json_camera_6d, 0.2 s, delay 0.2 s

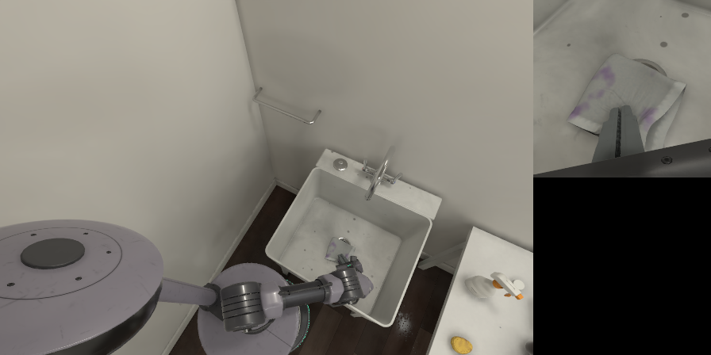R 379 406 1444, -6 -19 98, 96 -29 1, 2. Camera 2093, -12 -43 -89
{"arm": {"position": [0.379, 0.406, 1.444], "rotation": [-0.278, -0.940, -0.197, 0.958, -0.286, 0.008], "gripper": 0.002}}

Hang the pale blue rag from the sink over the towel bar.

{"arm": {"position": [0.377, 0.400, 1.431], "rotation": [-0.278, -0.940, -0.195, 0.958, -0.286, 0.009], "gripper": 0.002}}
